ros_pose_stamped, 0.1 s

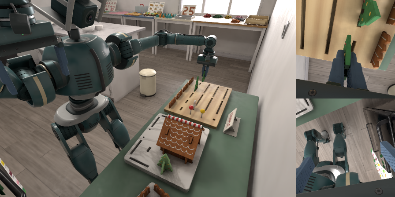R 270 -239 393, 0 0 -100, 0 -100 0, 110. L 347 630 98, -1 0 -100, -99 -13 1, 7. Base. Camera 700 -355 573, -54 64 -55, 77 64 -1
right_pose: {position: {x: 0.2696, y: -0.2393, z: 0.3928}, orientation: {x: -1.000, y: 0.000, z: 0.000, w: 0.000}}
right_gripper: {position: 0.1100}
left_pose: {position: {x: 0.3473, y: 0.6303, z: 0.0979}, orientation: {x: 0.751, y: -0.661, z: -0.002, w: 0.003}}
left_gripper: {position: 0.0066}
base: {forward: 0.0000, left: 0.0000, turn_left: 0.000}

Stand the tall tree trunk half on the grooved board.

right_pose: {position: {x: 0.2696, y: -0.2394, z: 0.3927}, orientation: {x: -1.000, y: 0.000, z: 0.000, w: 0.001}}
left_pose: {position: {x: 0.3738, y: 0.5866, z: 0.1140}, orientation: {x: 0.752, y: -0.659, z: -0.002, w: 0.000}}
left_gripper: {position: 0.0000}
